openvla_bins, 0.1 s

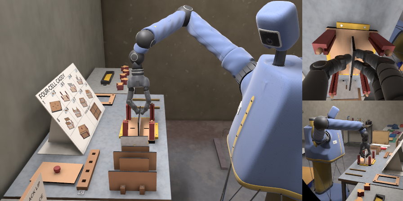R -57 48 1271, 5 99 15, 100 -5 -1, 2, tips 0 -13 177, 15 12 178, -15 12 179. Base. Camera 671, 1 -91 -42

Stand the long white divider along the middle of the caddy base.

128 128 128 128 128 128 13 128 127 128 128 129 128 128 129 128 128 128 128
